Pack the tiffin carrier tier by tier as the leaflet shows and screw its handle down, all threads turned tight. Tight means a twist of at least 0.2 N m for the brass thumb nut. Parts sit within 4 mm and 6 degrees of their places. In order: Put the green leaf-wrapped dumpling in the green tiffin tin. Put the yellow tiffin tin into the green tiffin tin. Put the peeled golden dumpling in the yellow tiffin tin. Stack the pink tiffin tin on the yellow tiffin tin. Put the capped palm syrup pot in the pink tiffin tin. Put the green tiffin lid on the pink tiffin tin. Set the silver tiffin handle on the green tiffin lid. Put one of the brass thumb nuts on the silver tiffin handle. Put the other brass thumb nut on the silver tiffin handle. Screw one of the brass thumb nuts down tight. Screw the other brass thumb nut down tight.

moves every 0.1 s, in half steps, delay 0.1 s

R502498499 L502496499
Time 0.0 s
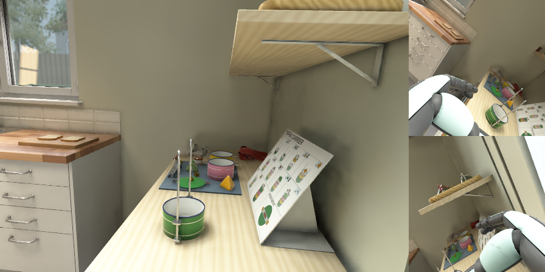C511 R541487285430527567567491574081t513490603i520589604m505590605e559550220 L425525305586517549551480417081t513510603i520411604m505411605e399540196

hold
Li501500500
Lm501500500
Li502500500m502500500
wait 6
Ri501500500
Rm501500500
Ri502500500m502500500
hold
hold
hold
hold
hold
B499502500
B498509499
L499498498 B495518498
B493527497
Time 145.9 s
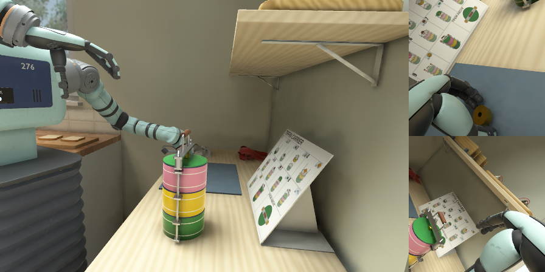C511 R444498362538591519581458540081t513490603i520589604m505590605e378495282 L488594487500600500412500548037t513486605i520436605m505437606e400537519

Lt500498500i500501500m500502500
Lt500496500i500504500m500504500
Lt500497500i500505500
Lt500496500i500505500
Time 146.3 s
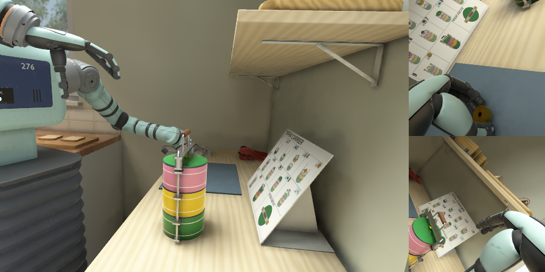C511 R444498362538591519581458540081t513490603i520589604m505590605e378495282 L488594487500600500412500548024t513479605i520442605m505443606e400537519

Lt500497499i500501500m500502499
Lt500493498i500501499m500503498
Lt501490497i500503499m500505498
L497486499
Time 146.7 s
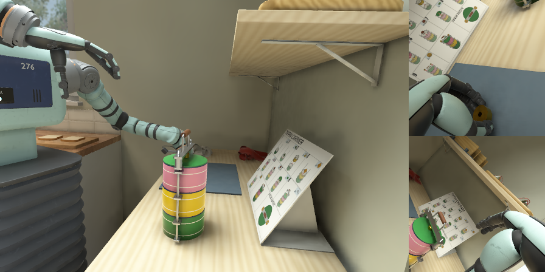C511 R444498362538591519581458540081t513490603i520589604m505590605e378495282 L488594487500600500412500548021t513477604i520444605m505444605e400537519

L497470499t500491498i499504499m500506498
L498462501i499504499
L497462499e499488509
L496474500
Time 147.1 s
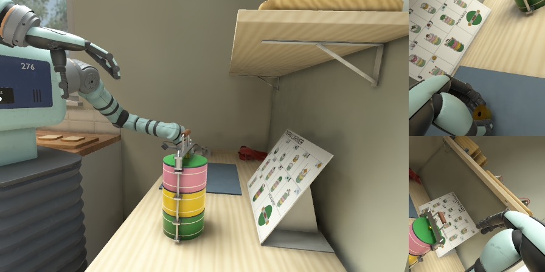C511 R444498362538591519581458540081t513490603i520589604m505590605e378495282 L488588487500600500412500548019t513476604i520445605m505444605e400534521

hold
hold
L500468494
L501440485500502500500
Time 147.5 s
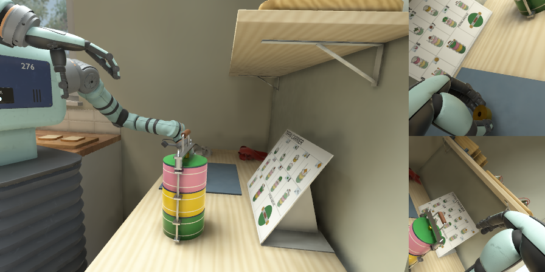C511 R444498362538591519581458540081t513490603i520589604m505590605e378495282 L488586487500600500412500548019t513476604i520445605m505444605e399533521

L503422467499504498500
L503410452497504499500
L505408440498506501500
L505410434498506501500e546466504
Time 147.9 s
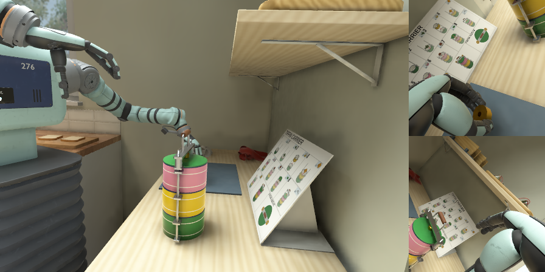C511 R444498362538591519581458540081t513490603i520589604m505590605e378495282 L489568479500600499414501550019t513476604i520445605m505444605e403526525

L505414430497506499500
L505418428496506500500
L503422424496506501500
L505424421498508501500
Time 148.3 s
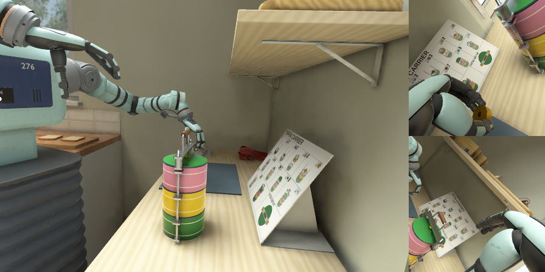C511 R444498362538591519581458540081t513490603i520589604m505590605e378495282 L491550463500600498416501554019t513476604i520445605m505444605e415518525

L504426419498508501500e568466476
L501428416497506499500e569472468
L500430415497506499500e569476461
L498434411497508499500
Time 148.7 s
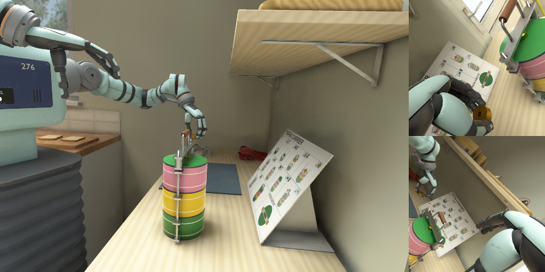C511 R444498362538591519581458540081t513490603i520589604m505590605e378495282 L492535445500600497419502558019t513476604i520445605m505444605e430510520

L498438409500508500500
L494440406500508500500
L492446405497508499500
L490452401497508499500e563494418
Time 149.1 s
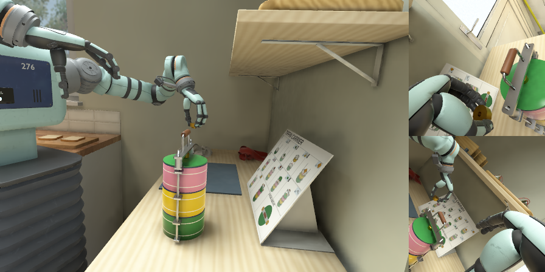C511 R444498362538591519581458540081t513490603i520589604m505590605e378495282 L492522425500600498422502563019t513476604i520445605m505444605e446504508

L485458399500508500500e560494409
L483468398502506499500e553490407
L478484397502506499500e543494409
L475502400500506500500e532506409
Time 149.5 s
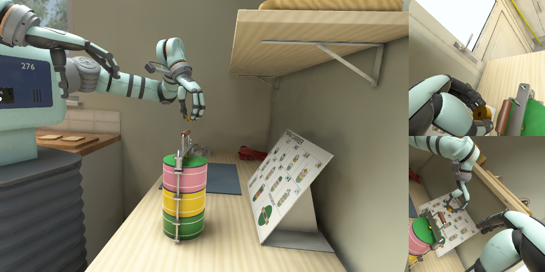C511 R444498362538591519581458540081t513490603i520589604m505590605e378494282 L489515403500600499425501566019t513476604i520445605m505444605e459501489

L476530413500506500500
L477554434
L485560465499502498500
L492552490
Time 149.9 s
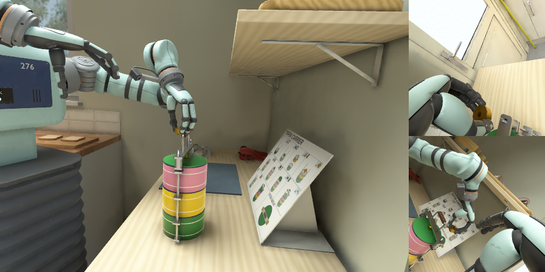C511 R444498362538591519581458540081t513490603i520589604m505590605e378494282 L485524385499600500428499569019t513476604i520445605m505444605e464505472

L496530501
hold
hold
hold
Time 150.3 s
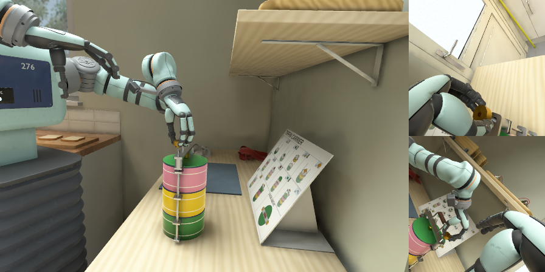C511 R444498362538591519581458540081t513490603i520589604m505590605e377494282 L485529385500600500428500569019t513476604i520445605m505444605e462510471

hold
hold
hold
L499496503
hold
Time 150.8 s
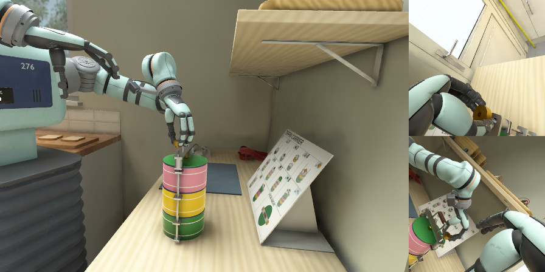C511 R444498362538591519581458540081t513490603i520589604m505590605e377495282 L485529385500600500428500569019t513476604i520445605m505444605e462510471

Lt499491498m500506498
L498498501
hold
L498500501
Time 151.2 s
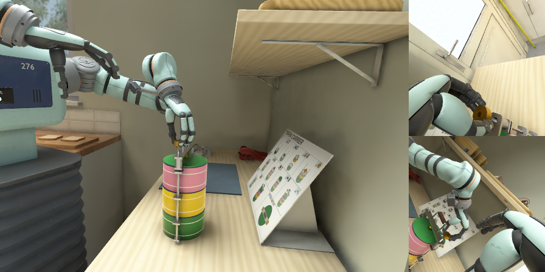C511 R444498362538591519581458540081t513490603i520589604m505590605e377495282 L485529385500600500428500569019t512476604i520445605m505444605e462510472

L498504501
L496508501
L496506501
L498504501
